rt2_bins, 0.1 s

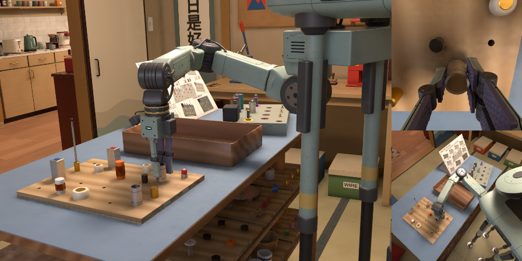R 384 399 51, 0 0 -100, 39 -92 0, 25. Base. Camera -557 1004 439, 77 -59 -25, -62 -78 -4

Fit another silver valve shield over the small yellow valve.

0 131 121 136 128 128 128 255 128 128 128
